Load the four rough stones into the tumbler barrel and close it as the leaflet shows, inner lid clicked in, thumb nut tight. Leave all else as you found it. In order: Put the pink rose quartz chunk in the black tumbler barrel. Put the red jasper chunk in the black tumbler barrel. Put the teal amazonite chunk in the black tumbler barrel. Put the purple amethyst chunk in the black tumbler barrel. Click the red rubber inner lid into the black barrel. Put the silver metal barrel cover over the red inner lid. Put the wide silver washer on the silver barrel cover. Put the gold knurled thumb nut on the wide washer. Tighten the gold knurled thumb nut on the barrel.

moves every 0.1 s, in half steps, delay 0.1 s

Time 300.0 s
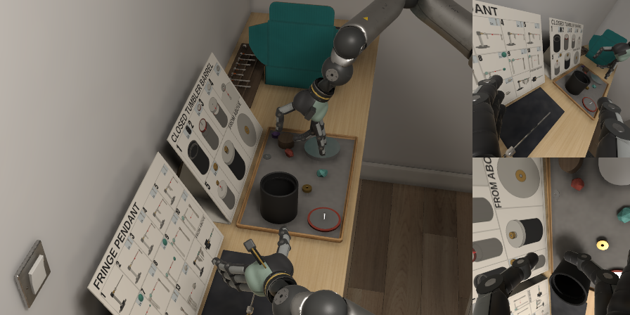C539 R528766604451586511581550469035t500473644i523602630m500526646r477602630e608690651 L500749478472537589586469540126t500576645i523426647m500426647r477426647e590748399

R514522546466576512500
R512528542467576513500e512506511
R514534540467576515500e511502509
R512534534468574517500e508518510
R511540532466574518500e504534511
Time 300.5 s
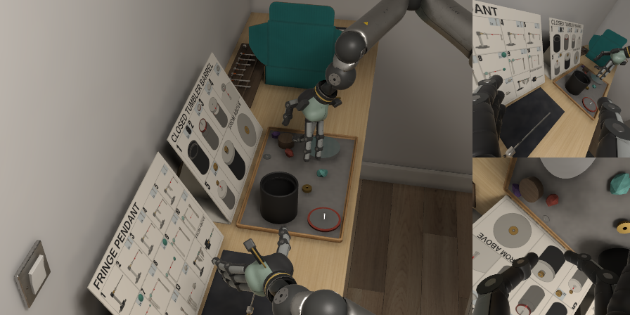C539 R531774615450584519530538412035t500473644i523602630m500526646r477602630e612694655 L500749478472537589586469540126t500576645i523426647m500426647r477426647e590748399

R510542530467572520500e501534508
R510544530467574522500e497532505
R510544528469572521500
R510542528468568519500
R511538526472562518500
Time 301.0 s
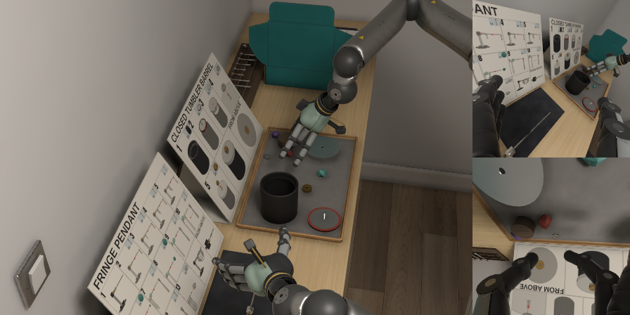C539 R532785622450582527468512406035t500473644i523602630m500526646r477602630e612701656 L500749478472537589586469540126t500576645i523426647m500426647r477426647e590748399

R509528520481546513500
R506518513488528508500
R502506506493512504500
hold
hold
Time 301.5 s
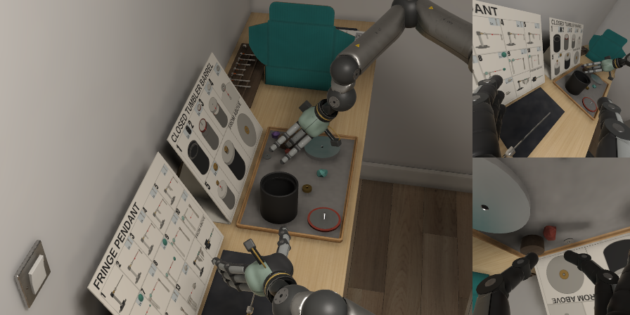C539 R533791626451582531441495419035t500473644i523602630m500526646r477602630e612707657 L500749478472537589586469540126t500576645i523426647m500426647r477426647e590748399

hold
R498506501
R495514504
R489530506
R485540507e487516494
R493544504
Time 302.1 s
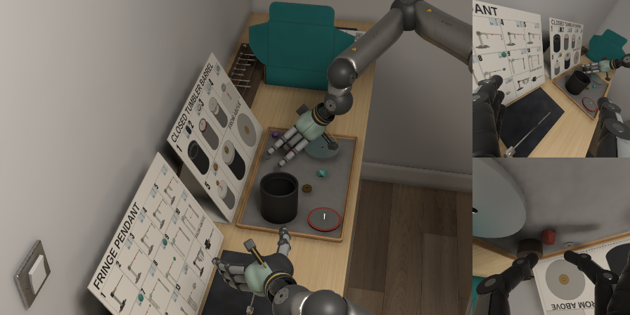C539 R531797627452582531441496419035t500473644i523602630m500526646r477602630e610710656 L500749478472537589586469540126t500576645i523426647m500426647r477426647e590748399

R498536501
R502528499
R503518501
hold
R504504501t500499501
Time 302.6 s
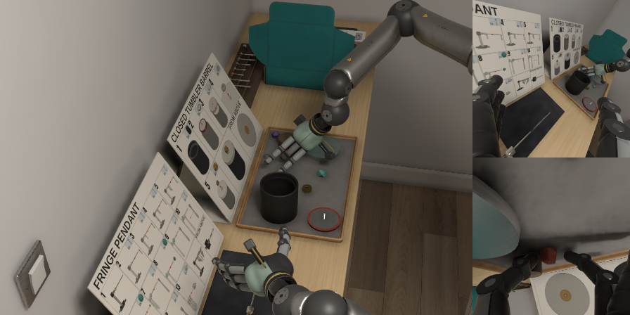C539 R530803627451582531441496419035t500473644i523602630m500526646r477602630e610713656 L500749478472537589586469540126t500576645i523426647m500426647r477426647e590747399

hold
hold
R504502501t500502501m500497501
R503500501498502501500t500505500m500494500
R503500501t500509500m500491500
R502500499500500500500t500510500m500495500
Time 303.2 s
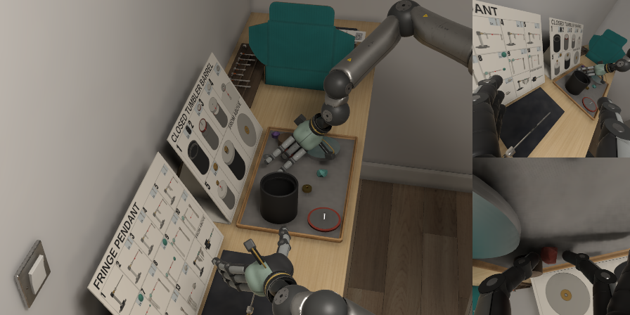C539 R530803628451582531441496419030t500474645i523602630m500522647r477602630e610713656 L500749478472537589586469540126t500576645i523426647m500426647r477426647e590747399

R502500499500498500500t500505500m500495500
R502498499t500506500m500496500
R504488499t500503499m500495499
R502472495t500508497i500496503m500489496r500496503
R501446491t500509496i500494505m500486494r500494505
